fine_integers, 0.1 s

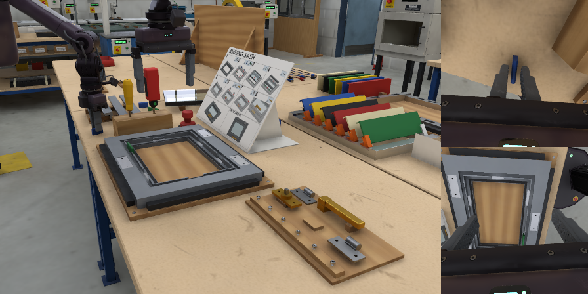R 376 -244 267, 0 0 -100, -96 26 0, 110. L 478 254 27, 0 0 -100, -11 -99 0, 18. Base. Camera -175 -889 452, 70 61 -37, 66 -75 0
37649,-24397,26727,-19069,24961,3,11000,47784,25382,2716,31338,-1703,-49,1795,0,0,0

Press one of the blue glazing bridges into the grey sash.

37653,-24389,26731,-19063,24955,14,11000,47807,25368,2722,31346,-1700,-30,42,-1,0,0
